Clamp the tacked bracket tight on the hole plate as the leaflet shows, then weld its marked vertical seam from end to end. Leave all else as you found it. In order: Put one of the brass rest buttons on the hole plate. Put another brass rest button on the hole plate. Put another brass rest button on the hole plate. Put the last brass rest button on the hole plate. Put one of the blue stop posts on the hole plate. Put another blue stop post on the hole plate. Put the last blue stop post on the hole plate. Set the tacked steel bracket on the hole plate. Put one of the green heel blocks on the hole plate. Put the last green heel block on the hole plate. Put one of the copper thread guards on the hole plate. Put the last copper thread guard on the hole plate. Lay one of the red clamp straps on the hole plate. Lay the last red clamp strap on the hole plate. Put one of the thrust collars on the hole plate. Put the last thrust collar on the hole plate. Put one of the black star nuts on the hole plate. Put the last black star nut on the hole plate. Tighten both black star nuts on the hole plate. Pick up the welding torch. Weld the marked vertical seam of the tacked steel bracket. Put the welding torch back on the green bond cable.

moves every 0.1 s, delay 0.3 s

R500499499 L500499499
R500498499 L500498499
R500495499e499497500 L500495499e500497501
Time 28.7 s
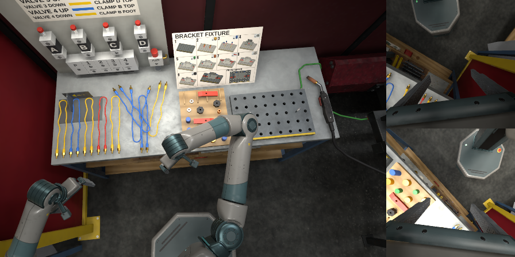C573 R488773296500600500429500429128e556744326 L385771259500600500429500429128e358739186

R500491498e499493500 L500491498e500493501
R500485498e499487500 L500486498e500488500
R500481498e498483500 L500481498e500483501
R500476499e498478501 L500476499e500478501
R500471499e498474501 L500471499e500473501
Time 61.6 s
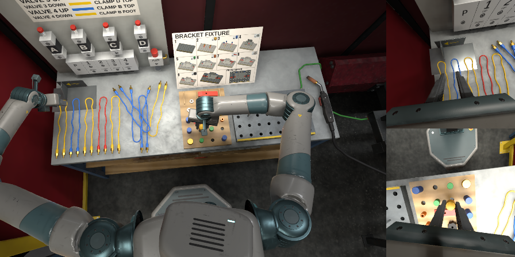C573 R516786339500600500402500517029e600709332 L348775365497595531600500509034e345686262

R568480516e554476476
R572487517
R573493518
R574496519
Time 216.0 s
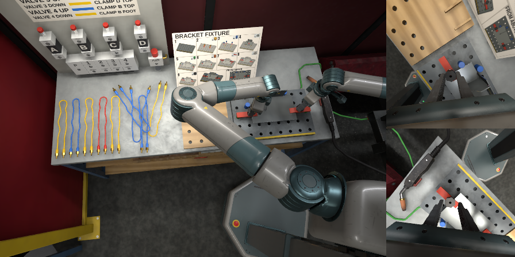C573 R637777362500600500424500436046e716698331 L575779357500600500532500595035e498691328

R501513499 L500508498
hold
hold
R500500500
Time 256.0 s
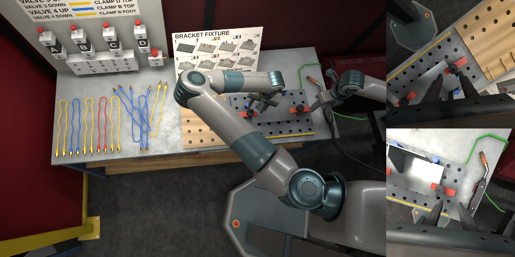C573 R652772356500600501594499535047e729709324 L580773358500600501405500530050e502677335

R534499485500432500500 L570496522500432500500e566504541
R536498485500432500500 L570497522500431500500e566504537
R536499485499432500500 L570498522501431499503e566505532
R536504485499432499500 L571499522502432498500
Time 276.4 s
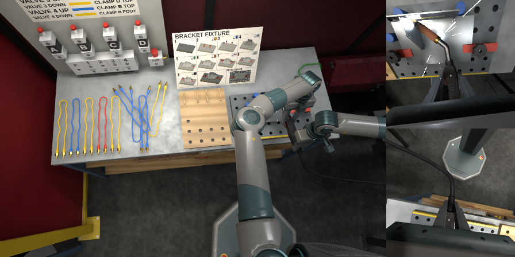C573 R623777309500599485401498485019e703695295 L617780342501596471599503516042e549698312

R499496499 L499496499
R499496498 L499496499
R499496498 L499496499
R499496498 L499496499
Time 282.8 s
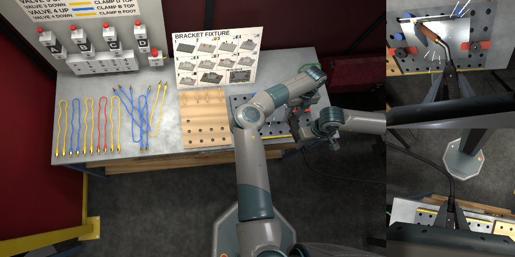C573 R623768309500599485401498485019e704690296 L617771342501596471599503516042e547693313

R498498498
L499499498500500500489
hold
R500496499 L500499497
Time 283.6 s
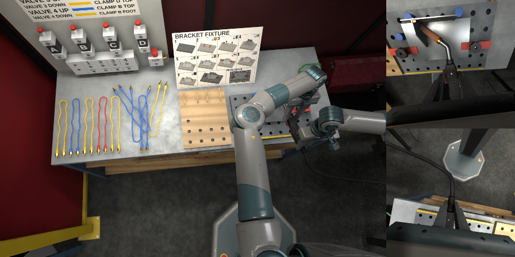C573 R624768309501599484401498485019e704690296 L617770342501596471599504515046e547693313

hold
hold
hold
hold
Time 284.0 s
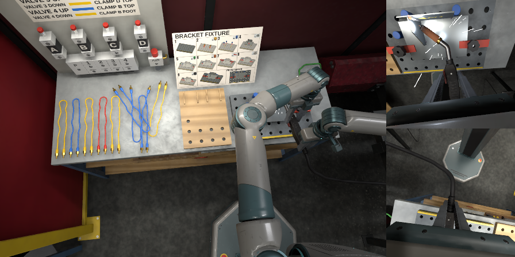C573 R626768307500599484401498485019e706690295 L619770341501596471599504515044e549693313

hold
R499507500 L500509498500500500520
R500517500 L500519498
R500527499 L499529498
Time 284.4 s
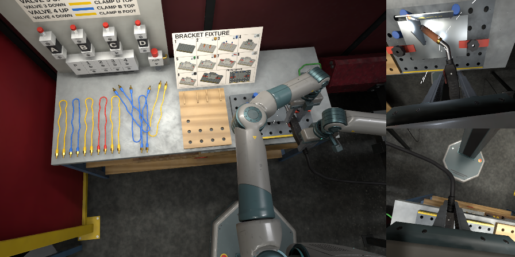C573 R626768307500599484401498485019e706690295 L619770341501596471599504515044e549693313

R500531499e497518498 L499533499
R499528499e498515498 L499531499
R499523499e496513499 L499526498
R499516500e497510499 L499518499
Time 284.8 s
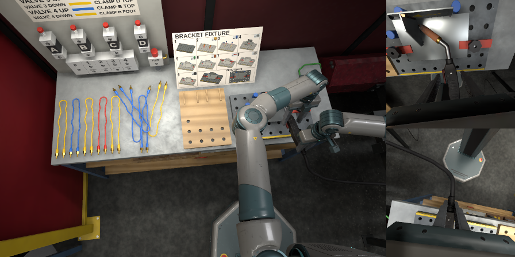C573 R626774308500599484401498485019e706693295 L619776341501596471599504515064e550696312

R500511498e498508499 L499511499501500499500
R500507499e497506500 L499499503503501500500
Re496502501 L498487509504501500500
R500501499 L498479518505500501500
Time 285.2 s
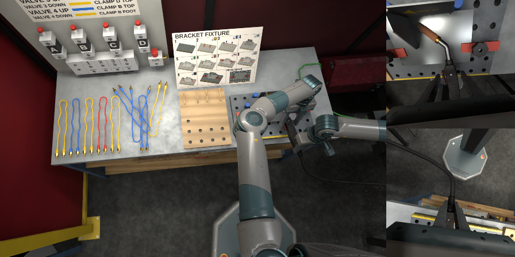C573 R626781308500599486401497485019e706698294 L619785341501596471599504515064e551701311

L498478525506500501500
L498484530506500501500
L498489530506500501500
L497494525
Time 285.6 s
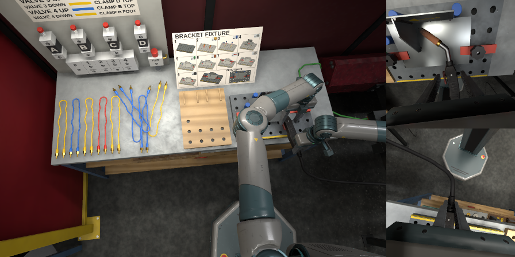C573 R626783308500599486401497484019e706699294 L619781345500597475599504515064e552698312

L497497519504500500500
L498498511
hold
hold
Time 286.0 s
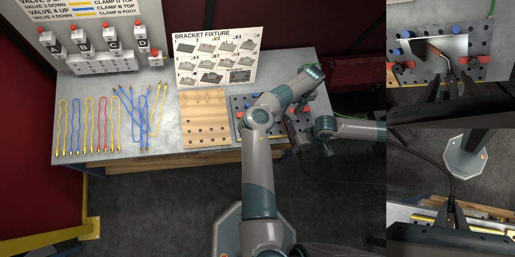C573 R626783308500599486401497484019e706699294 L618779354499598480599504515064e556696312

hold
hold
L498502501507500502489
L498506504513500503478
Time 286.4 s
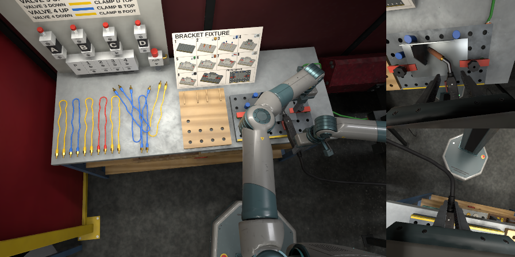C573 R626783308500599486401497485019e706699294 L618778356500598481599503515064e556696312

L497510505519501504500
L497512506520501504493
L497515504516501503500
L498519503510500501497
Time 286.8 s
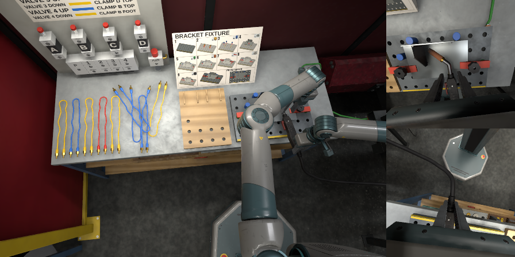C573 R626783308500599486401497484019e706699294 L618780357497599489599504515042e554695312

L498519502
L499517501502500500500
L499510500
hold
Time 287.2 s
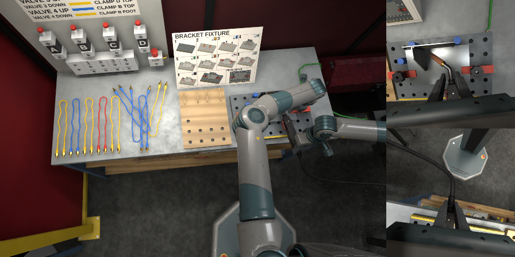C573 R626783308500599486401497485019e706699294 L617785358494600505599505515032e550695312

hold
L499500498
L499500498500500500468
hold
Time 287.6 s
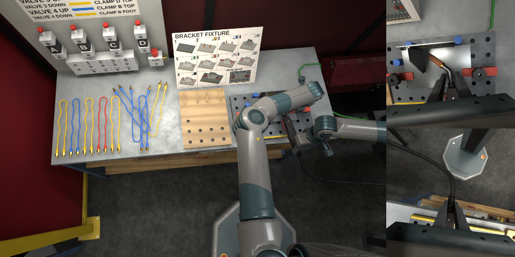C573 R626783308500599486401497484019e706699294 L617789359494600506599505515032e551698312

L499499499
R499498499499501499500
hold
hold
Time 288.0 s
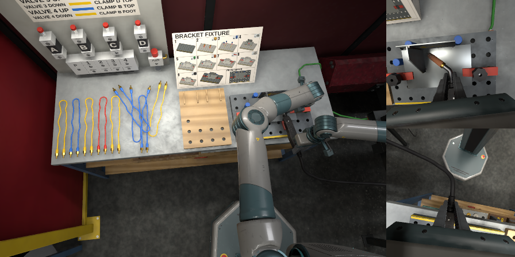C573 R626783308500599486401497485019e706699294 L617789359494600506599505516014e551698312

hold
R500490498498501499500 L500491498
R501482497 L501482498
R501473497 L502473497501501499500
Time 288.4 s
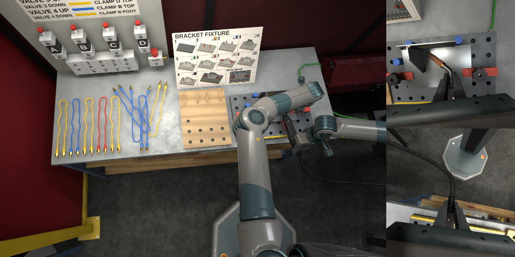C573 R626783308500599486401498485019e705699294 L617789359494600506599505516014e551698312

R501468496499501499500 L502467496
R501465496 L502465496
R501464496499501499500 L502464496
R501465497 L502464497
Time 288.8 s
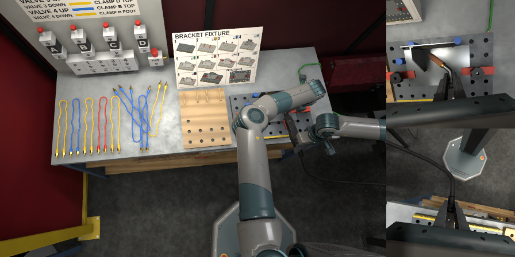C573 R626779307500599485401498485019e706697294 L618784359495600506599504516014e550696312

R501465498499501499500 L502465498
R501467500 L502466500500502499500
R500469503 L501469503
R500475504500501499500 L500475504
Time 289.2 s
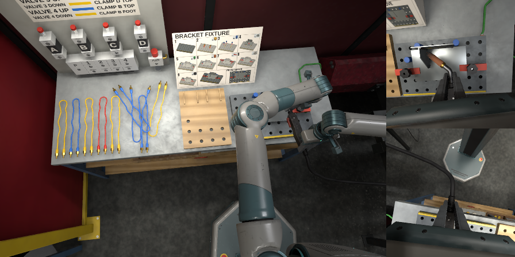C573 R627767307501599485401499486019e707689295 L619773358495600507599504516014e548688313

R499481504 L500481504
hold
L499493500500502500500
hold
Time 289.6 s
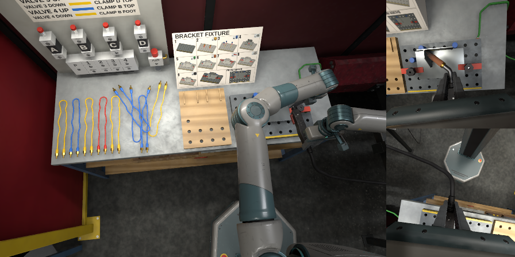C573 R627759308501599485401499486019e707685295 L619765359496600507599503516014e548685314

hold
hold
hold
hold
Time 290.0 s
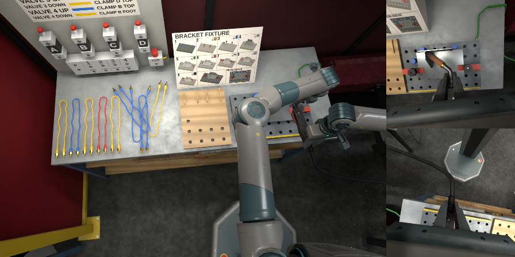C573 R627758308502599485401499486019e707684296 L619763360496600507599503515014e548683314

hold
hold
hold
B502499499
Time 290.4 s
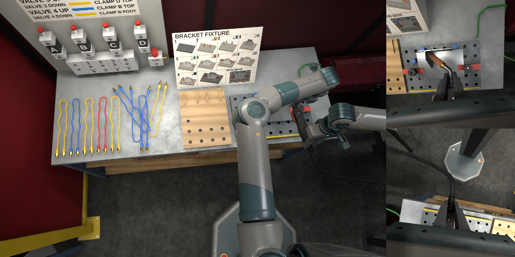C573 R627758308502599485401499486019e707684296 L619763360496600507599503515014e548683314

B508497495
B517493491
B527489486
L501501501499502500500 B535485482
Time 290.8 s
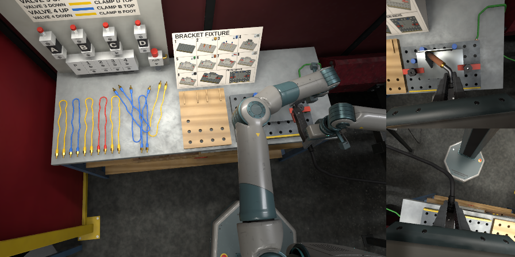C573 R627758309502599485401500486019e707684296 L620763360496600507599503515014e548683314

R503499501 L502500500 B540482478
B544481476
B546480475
B546480475
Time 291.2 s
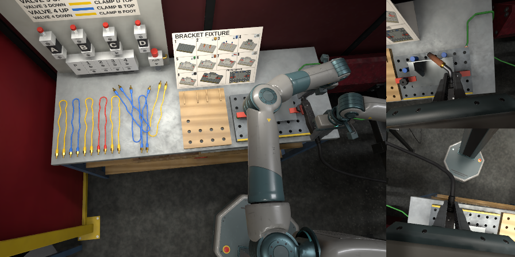C573 R639758319501599485400499491019e716684302 L633763371496600507599503510014e559684326

B544481476
B540483478
B534485481
B527488485
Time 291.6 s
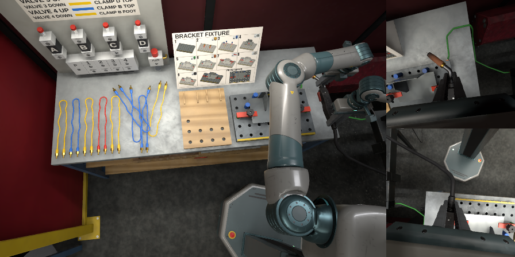C573 R659758335500599485400499498019e735684311 L658763387497600507600503503014e579683347

B519492489
B510496495
hold
hold
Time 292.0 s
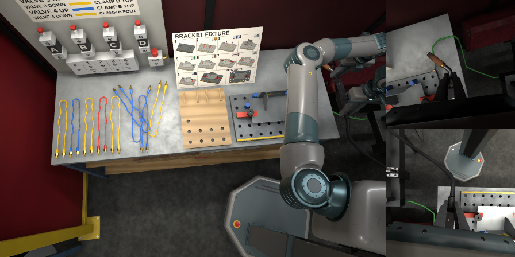C573 R676758345498599485400499504019e752684319 L677764397497600507600503498014e598683364

hold
hold
hold
hold
